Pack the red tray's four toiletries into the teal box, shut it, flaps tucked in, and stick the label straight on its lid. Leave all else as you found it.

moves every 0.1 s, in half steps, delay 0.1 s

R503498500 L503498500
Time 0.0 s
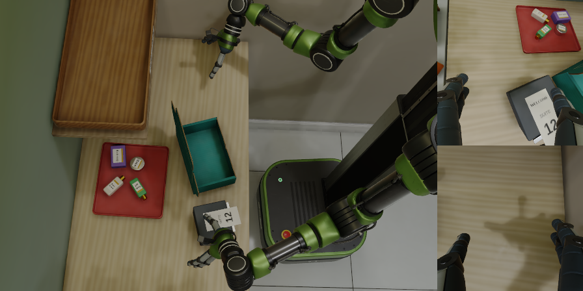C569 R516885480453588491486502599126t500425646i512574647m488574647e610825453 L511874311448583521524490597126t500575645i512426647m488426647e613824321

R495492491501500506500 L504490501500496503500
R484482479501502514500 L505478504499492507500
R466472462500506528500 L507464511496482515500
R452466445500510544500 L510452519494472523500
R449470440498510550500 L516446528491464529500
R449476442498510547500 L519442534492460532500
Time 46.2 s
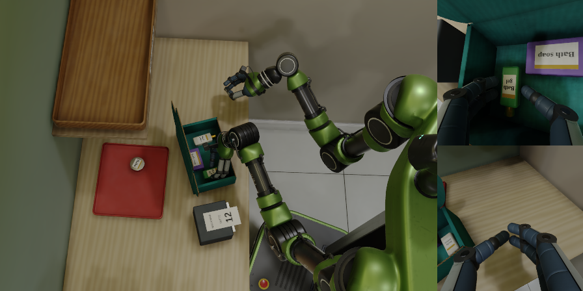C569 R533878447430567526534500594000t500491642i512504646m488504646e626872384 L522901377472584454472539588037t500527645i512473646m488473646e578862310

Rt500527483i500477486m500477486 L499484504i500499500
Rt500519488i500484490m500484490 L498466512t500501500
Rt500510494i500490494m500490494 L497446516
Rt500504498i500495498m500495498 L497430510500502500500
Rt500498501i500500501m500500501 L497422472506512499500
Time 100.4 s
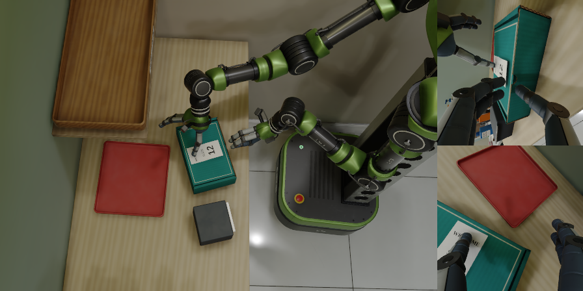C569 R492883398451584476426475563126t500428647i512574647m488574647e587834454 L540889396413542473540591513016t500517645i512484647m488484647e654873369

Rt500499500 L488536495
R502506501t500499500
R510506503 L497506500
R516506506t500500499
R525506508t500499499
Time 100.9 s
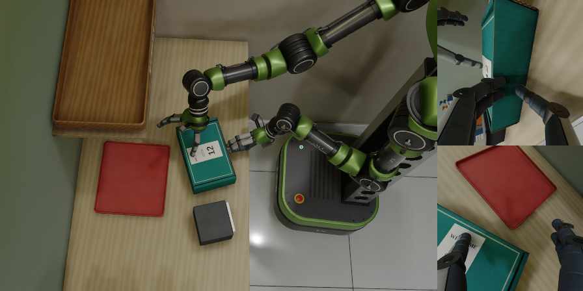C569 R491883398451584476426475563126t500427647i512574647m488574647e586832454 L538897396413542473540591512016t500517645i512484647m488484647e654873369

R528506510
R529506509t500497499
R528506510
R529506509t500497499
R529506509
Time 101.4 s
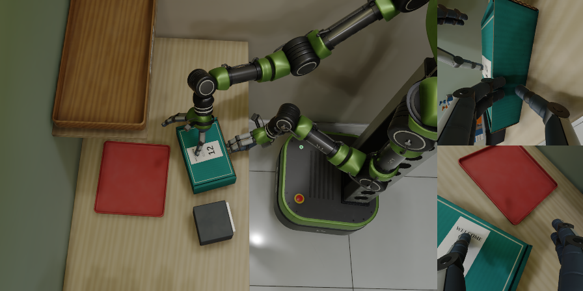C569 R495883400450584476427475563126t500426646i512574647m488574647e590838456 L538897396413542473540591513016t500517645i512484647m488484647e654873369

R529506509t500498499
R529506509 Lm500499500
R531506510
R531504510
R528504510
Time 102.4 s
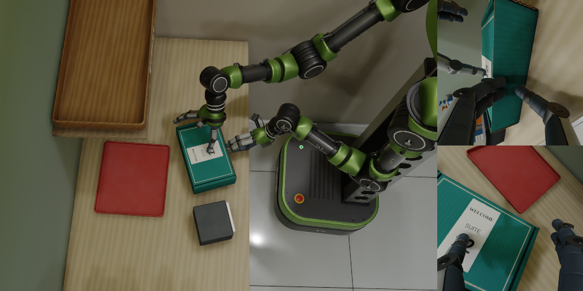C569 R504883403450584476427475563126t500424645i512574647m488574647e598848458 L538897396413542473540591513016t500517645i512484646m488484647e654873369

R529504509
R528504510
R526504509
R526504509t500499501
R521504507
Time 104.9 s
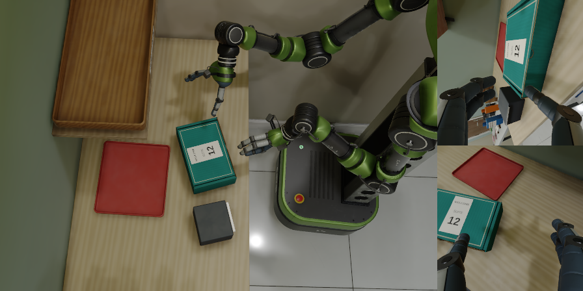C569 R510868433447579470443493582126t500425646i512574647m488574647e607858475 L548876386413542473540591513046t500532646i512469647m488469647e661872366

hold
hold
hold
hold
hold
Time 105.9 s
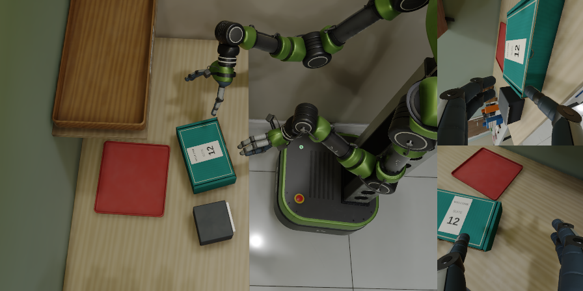C569 R510868433447579470443493582126t500425646i512574647m488574647e608858475 L548876386413542473540591513046t500532646i512469647m488469647e661872366

done
